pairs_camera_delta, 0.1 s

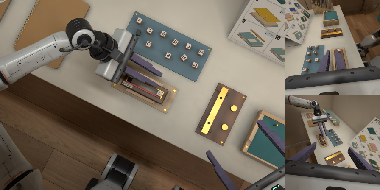R 218 107 1046, -42 -64 65, 86 -51 5, 128. L 32 -46 1229, 69 38 62, -42 90 -8, 20. Base. Camera 1303, 0 -8 -100

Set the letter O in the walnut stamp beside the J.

R: position x=+0 y=+0 z=+0 | L: position x=-9 y=-41 z=+12 rotation rx=+0.0 ry=-0.1 rz=-1.5
